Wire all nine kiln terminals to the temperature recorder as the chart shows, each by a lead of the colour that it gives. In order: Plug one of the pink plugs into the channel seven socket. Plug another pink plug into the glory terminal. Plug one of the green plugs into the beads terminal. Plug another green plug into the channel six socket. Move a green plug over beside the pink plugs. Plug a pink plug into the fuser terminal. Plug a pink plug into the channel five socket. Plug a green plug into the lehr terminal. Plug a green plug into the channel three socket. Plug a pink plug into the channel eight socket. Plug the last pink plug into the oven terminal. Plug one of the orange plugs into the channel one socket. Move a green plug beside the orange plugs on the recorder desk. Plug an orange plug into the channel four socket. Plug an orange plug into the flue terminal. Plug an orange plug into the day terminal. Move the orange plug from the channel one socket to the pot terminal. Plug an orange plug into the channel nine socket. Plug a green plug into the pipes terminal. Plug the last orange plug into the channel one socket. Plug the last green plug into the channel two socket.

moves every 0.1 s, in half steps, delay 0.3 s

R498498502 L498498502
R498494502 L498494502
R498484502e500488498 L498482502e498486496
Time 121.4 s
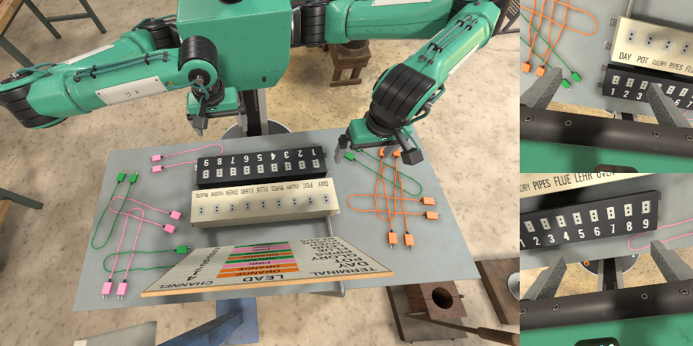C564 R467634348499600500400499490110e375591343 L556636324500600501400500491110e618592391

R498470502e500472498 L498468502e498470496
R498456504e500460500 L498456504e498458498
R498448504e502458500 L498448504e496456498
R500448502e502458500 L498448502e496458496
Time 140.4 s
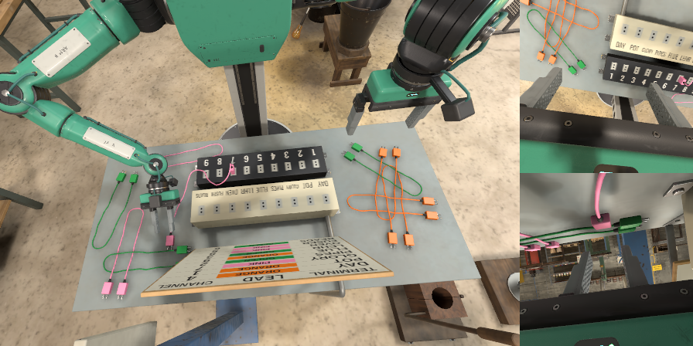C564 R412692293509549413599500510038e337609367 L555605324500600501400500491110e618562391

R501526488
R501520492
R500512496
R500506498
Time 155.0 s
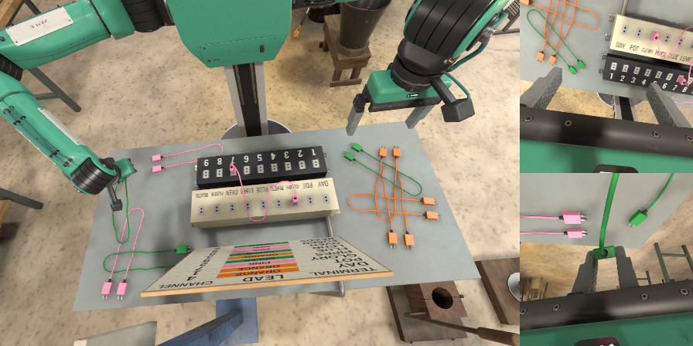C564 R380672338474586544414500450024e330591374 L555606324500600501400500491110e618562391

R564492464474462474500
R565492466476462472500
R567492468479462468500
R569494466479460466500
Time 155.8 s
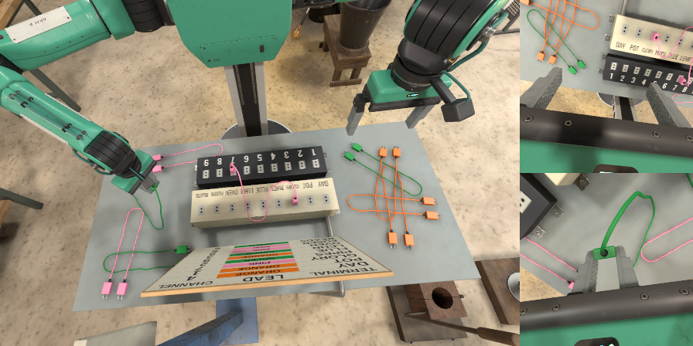C564 R409669322503600499458501409024e331590372 L555606324500600501400500491110e618562391

R583496467493462463500
R585502466497466466500
R583512467499470468500e542534454
R558532479500480478500e533530465
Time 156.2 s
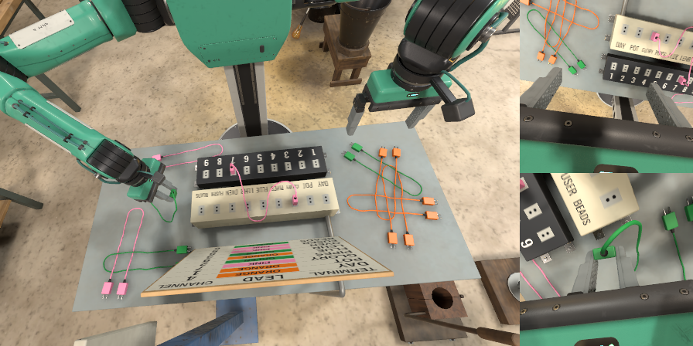C564 R426668315531595497487501401024e334593369 L555606324500600501400500491110e618562391

R529546491499490488500
R508532499
hold
hold
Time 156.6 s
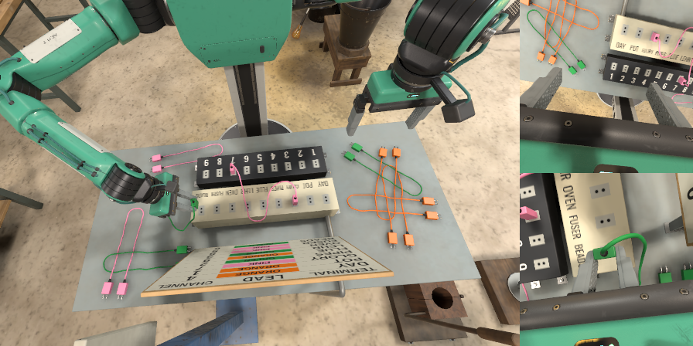C564 R442673309549587504507501400024e341599360 L555606324500600501400500491110e618562391

R500498502
hold
R500502500
R498508500
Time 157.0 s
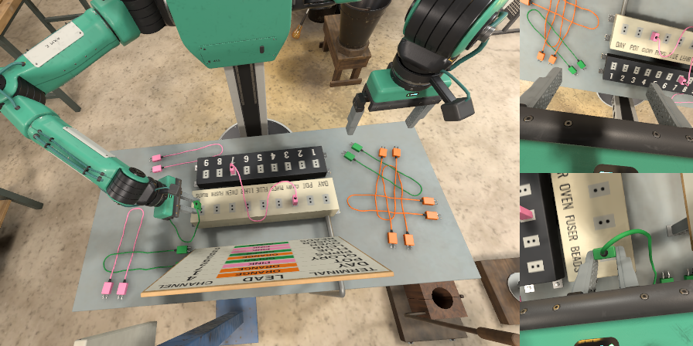C564 R442676309550586504507500400024e342602360 L555605324500600501400500491110e618562391

R498510500
R500508500
R500508502
R500510502
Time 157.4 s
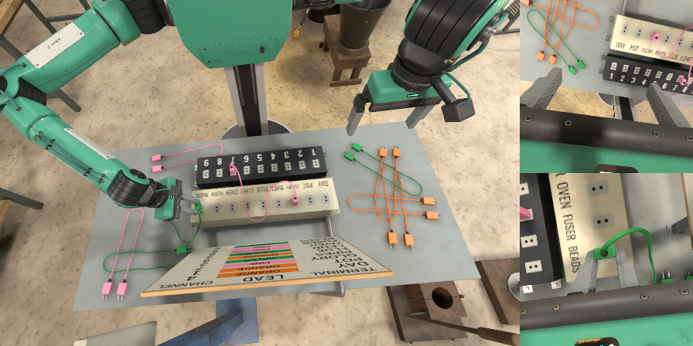C564 R442677308550587504507501400024e342602359 L555606324500600501400500491110e618563391

R500514502
R500518502
R500524502498498500500
R500524502
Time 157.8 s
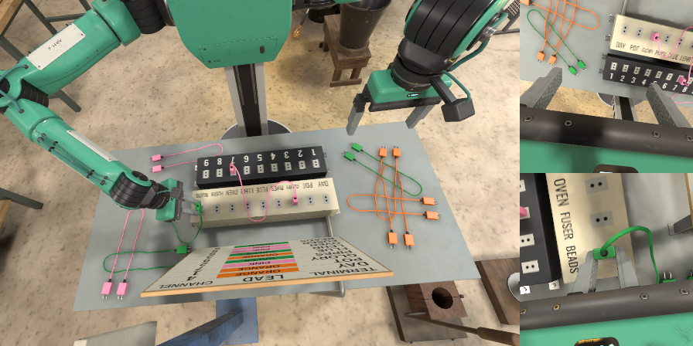C564 R442679308550586504507501400024e343603359 L555605324500600501400500491110e618563391

R500526502
hold
R500512502
R500502502
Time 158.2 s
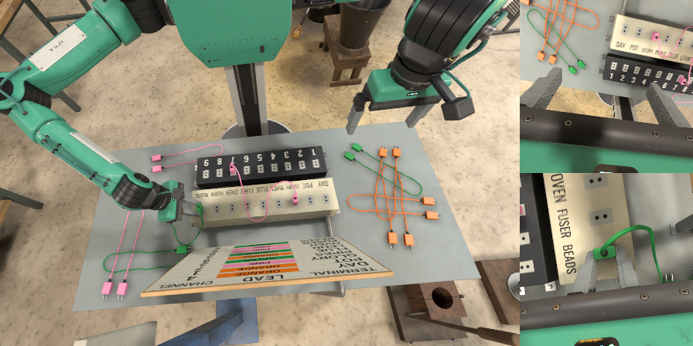C564 R442682308551586504508500400024e343605359 L555605324500600501400500491110e618562391

R500498502
R500496502
hold
hold
hold
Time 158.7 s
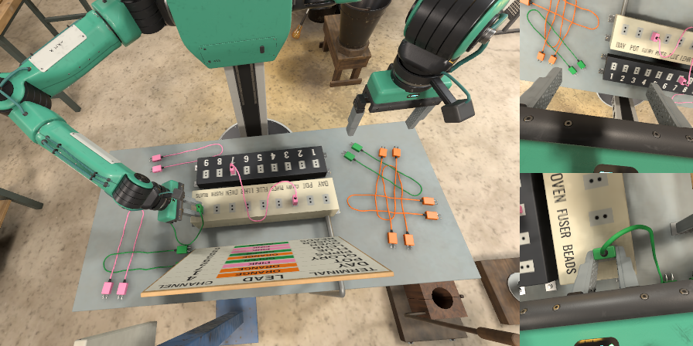C564 R442682308550586504508500400024e343605359 L555606323500600501400500491110e618563391

R500496502500500500514
hold
R500498502
hold
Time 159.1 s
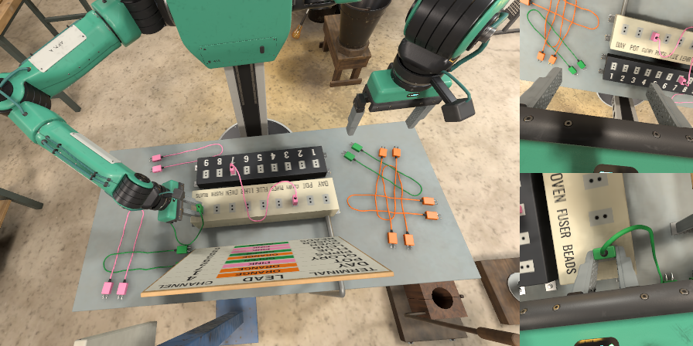C564 R442682308550586504508500400024e343605359 L555606324500600501400500491110e618563391

R494486501e500486498
R482462500500502502500e491474505
R468440501499506512500
R456424502500512526500
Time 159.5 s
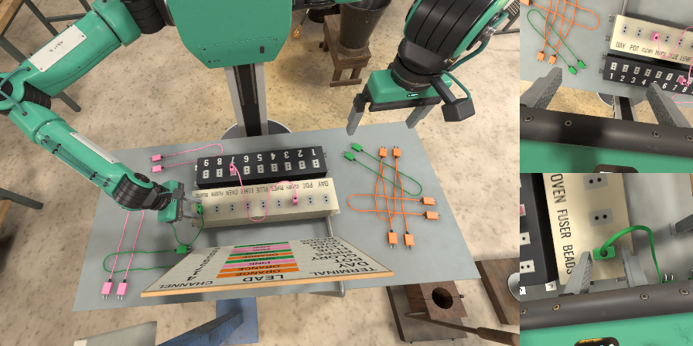C564 R442682308550586504508500400038e343605359 L555606324500600501400500491110e618562391

R447420505501518538500
R439428513502522544500
R432444520504522547500
R425462525506522547500e506450499
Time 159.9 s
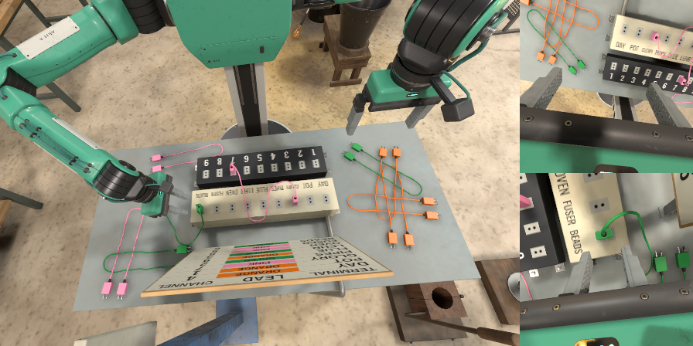C564 R434668308538592501501500400038e340597362 L555605324500600501400500491110e618562391

R421478529508522547500e506460497
R421490531510522547500e509476493
R423502533512522547500e515482487
R425510533514522547500
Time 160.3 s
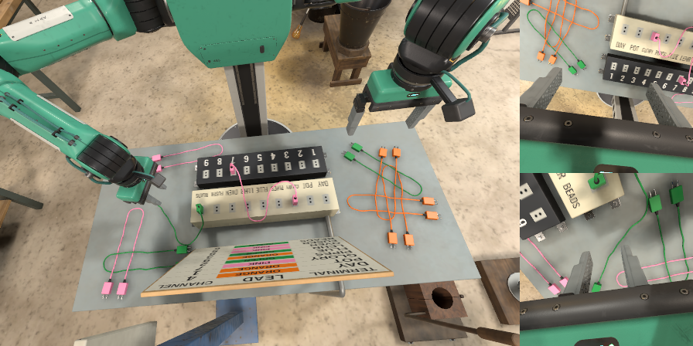C564 R418657312504600500484500401038e339585363 L555605324500600501400500491110e618562391

R429520532516522548500
R435532530518522546500
R443546529520522544500
R453556528520522544500
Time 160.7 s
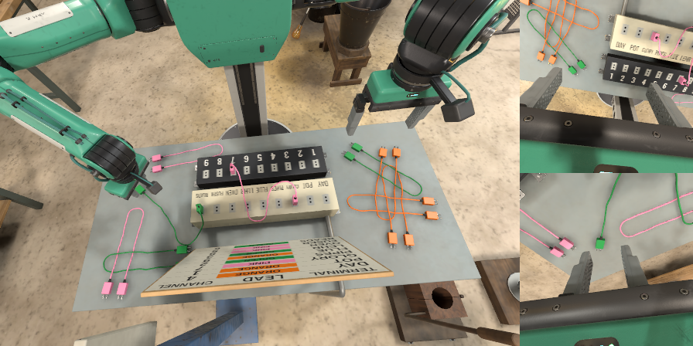C564 R401658319470595511467500406038e341580362 L555606324500600501400500491110e618562391

R459562528522522542500e557534449
R463564529524522540500
R465568531523520538500
R467572533521518532500
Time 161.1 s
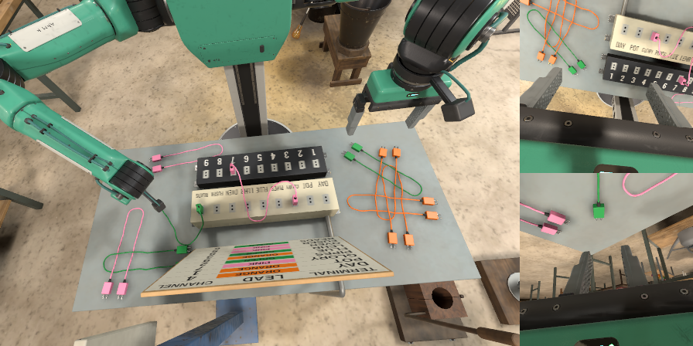C564 R389669325445577531451500413038e348584354 L555606324500600501400500491110e618562391

R469568531518514524500
R474560526509508513500
R482540516504502504500
R493516507
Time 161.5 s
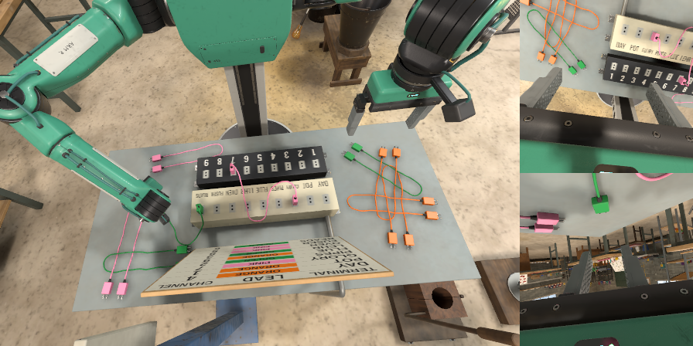C564 R382685331433553552438500421038e358596346 L555606324500600501400500491110e618562391

hold
hold
hold
R489516507498498500500e504502498
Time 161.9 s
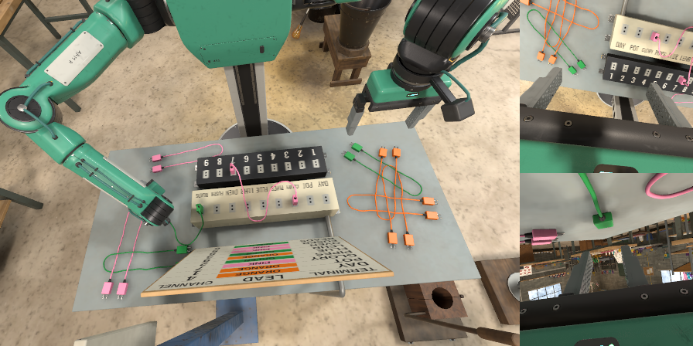C564 R379692334432549556437500423038e360603345 L555605324500600501400500491110e618562391

R481532512496498498500
R479536514
R483534513
R487528511
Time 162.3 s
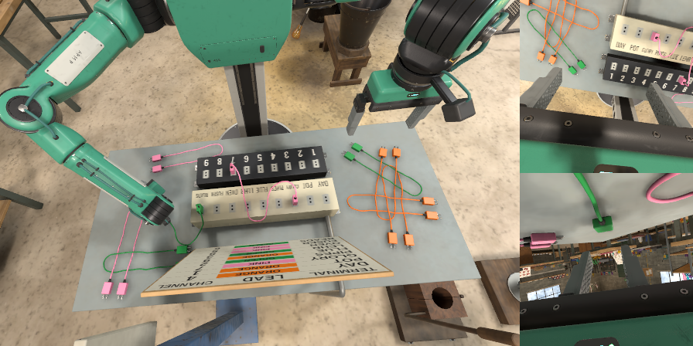C564 R377695334432549554437500422038e360603345 L555605324500600501400500491110e618562391

R491520507
R495512506
R498506504
hold
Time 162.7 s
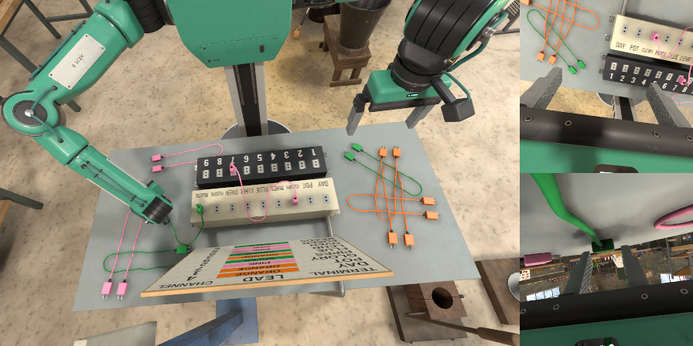C564 R374702336432550554437500422038e359607346 L555606324500600501400500491110e618562391

R500500502
R500500502500498500462
hold
hold
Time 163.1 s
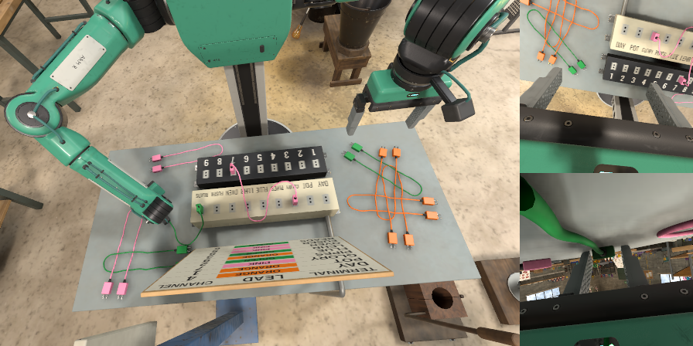C564 R373703337432550554437500422038e359608347 L555606324500600501400500491110e618562391

hold
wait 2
R502470502
R504438502496498496500
R514412503491494489500e462432519
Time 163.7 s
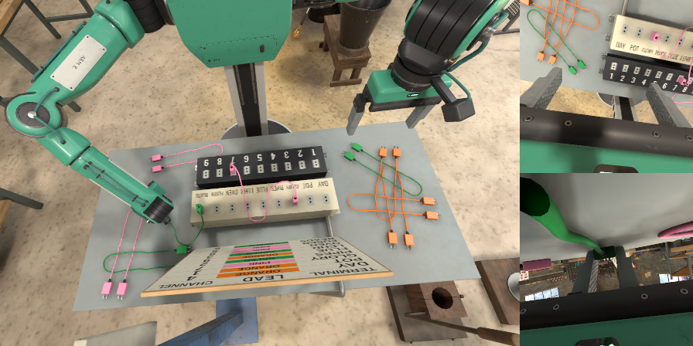C564 R373704337432550554438500422024e359608346 L555606324500600501400500491110e618562391

R526400504486490481500e455424526
R546400504482486474500e457432532 Le498502496
R564404504481484468500e463442533
R580422505479482466500e476454524
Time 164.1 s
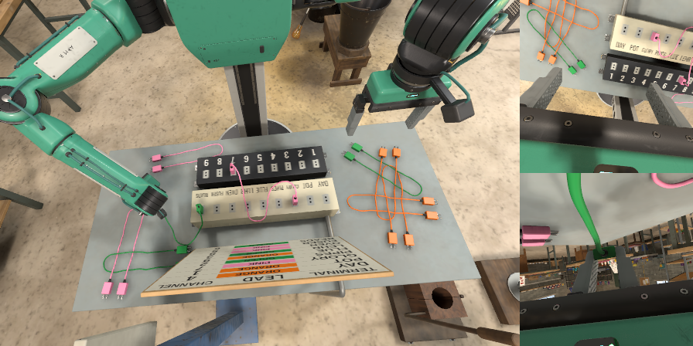C564 R375692337433555550440499420024e354599349 L555606324500600501400500491110e618562391

R594438508479480464500e489464513
R601452511482480460500
R608462510482480458500
R609472512484480458500
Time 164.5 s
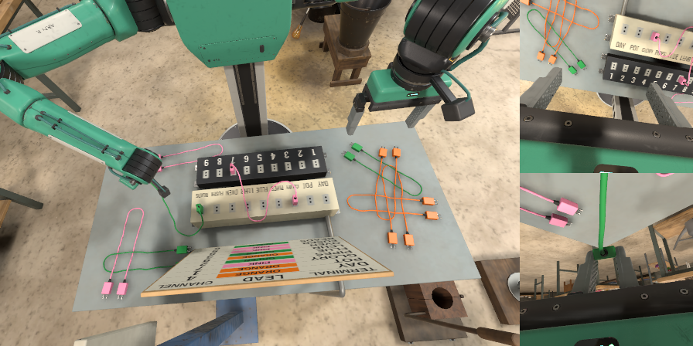C564 R391670338445579528453499412024e345586356 L555605324500600501400500491110e618562391

R611476512486478457500e509496493
R611480512486478455500e509498493
R615482512488480455500e513506487
R617486515490480455500e516514483
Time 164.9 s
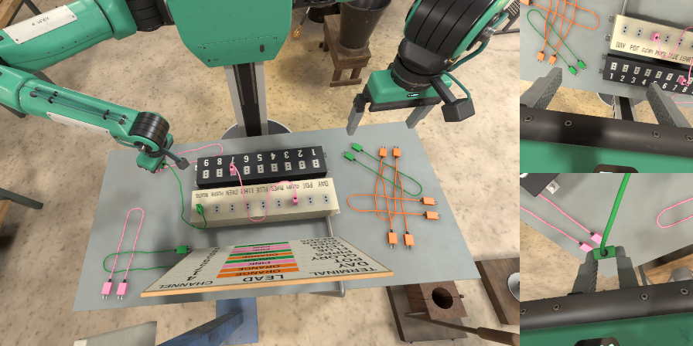C564 R415662340469595510467499406024e345582357 L555606324500600501400500491110e618562391

R617490517492478453500e516522483
R619496517494478453500e522528478
R623504517494480455500
R621524519496480457500
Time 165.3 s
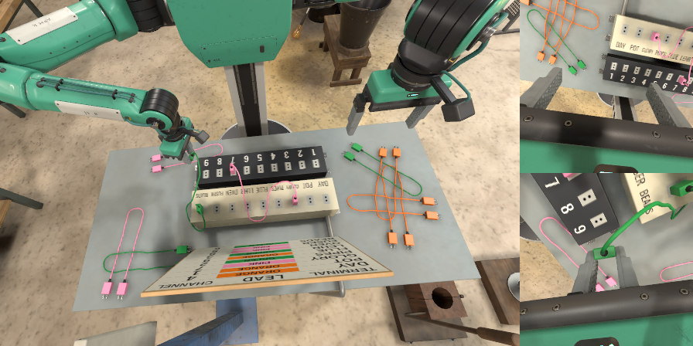C564 R440659343502600499483499401024e348582354 L555606324500600501400500491110e618562391

R613546518500482458500
R583570514501484464500e521580486
R549586510501488472500e510578499
R524582506500492482500e504564504
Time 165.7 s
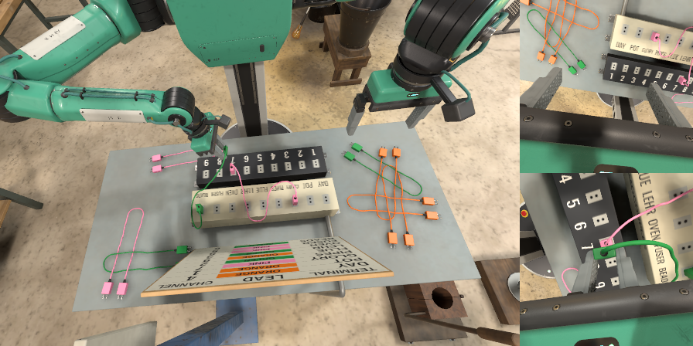C564 R466662347534594499498500400024e355590348 L555606324500600501400500491110e618562391

R508566503499496490500e504544504
R500538502
hold
hold
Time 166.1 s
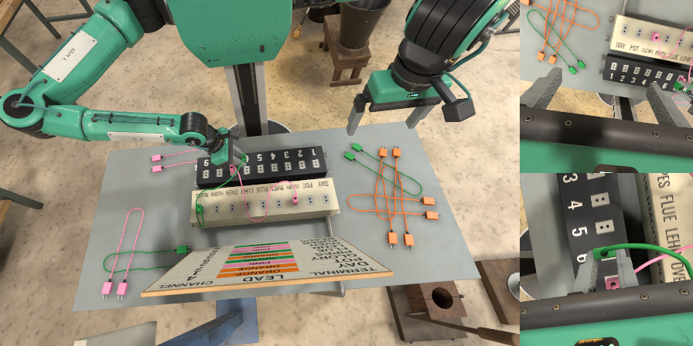C564 R476678349550586503507500400024e359606347 L555606324500600501400500491110e618562391

R500500502
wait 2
R498516502
R498532504502500502500
R498526504
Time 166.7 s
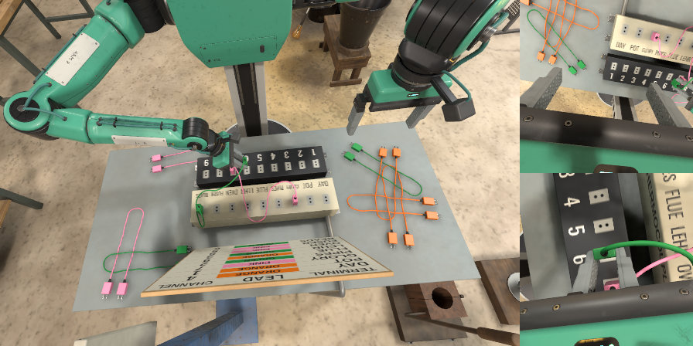C564 R477682348551586503507499400024e359609347 L555606324500600501400500491110e618562391

R498514502
R498508502
R498506502
R500510502
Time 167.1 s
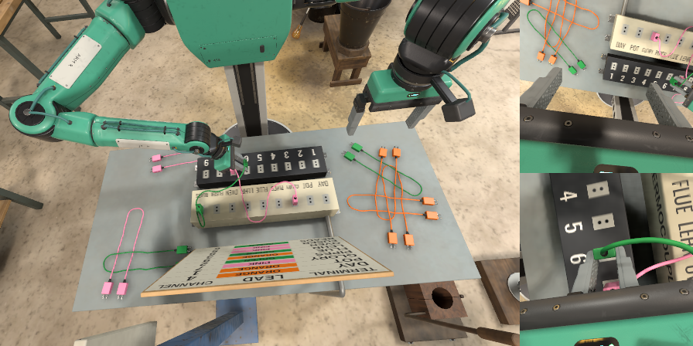C564 R476686349550586504507500400024e359612347 L555606324500600501400500491110e618562391

R500514504
R500516504
R498522502
R498524502
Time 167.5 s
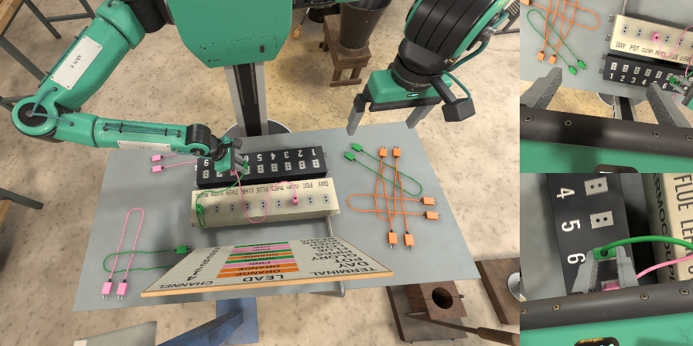C564 R476689348550586504507500400024e360613347 L555606324500600501400500491110e618562391

R498526502
R498524502
R498516502
R498508502
